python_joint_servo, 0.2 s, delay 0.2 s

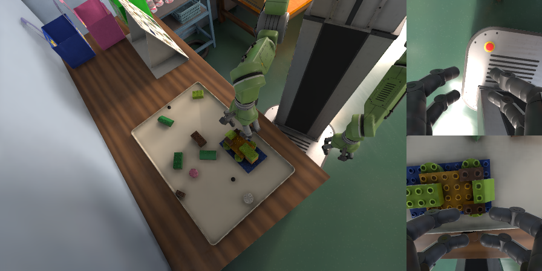R joints -12 -55 70 97 126 136 -110, 335 -157 828, 9 -3 -100, -36 -93 0, 33, tips 18 -23 130, 18 25 130, -18 15 128, -18 -15 128. L joints -7 -45 1 107 160 74 -98, 124 192 560, 0 0 -100, 11 -99 0, 40, tips 18 28 146, 18 -28 146, -18 -28 146, -18 28 146. Torso joints 662. Base. Camera 642 17 1516, -28 -36 -89, -54 82 -17
right.servo_j([-0.204, -0.961, 1.225, 1.686, 2.196, 2.379, -1.916])
right.gripper.move(0.033)
right.move_thumb(0.018, -0.023, 0.130)
right.move_index(0.018, 0.025, 0.130)
right.move_middle(-0.018, 0.015, 0.128)
right.move_ring(-0.018, -0.015, 0.128)
left.servo_j([-0.115, -0.790, 0.023, 1.860, 2.784, 1.288, -1.705])
left.gripper.move(0.040)
left.move_thumb(0.018, 0.028, 0.146)
left.move_index(0.018, -0.028, 0.146)
left.move_middle(-0.018, -0.028, 0.146)
left.move_ring(-0.018, 0.028, 0.146)
torso.move(0.662)
base.move(0.000, 0.000, 0.000)

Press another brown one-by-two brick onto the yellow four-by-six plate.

right.servo_j([-0.141, -0.646, 1.194, 1.449, 2.112, 2.510, -1.538])
right.gripper.move(0.028)
right.move_thumb(0.018, -0.023, 0.131)
right.move_index(0.018, 0.021, 0.130)
right.move_middle(-0.018, 0.022, 0.131)
right.move_ring(-0.018, -0.022, 0.131)
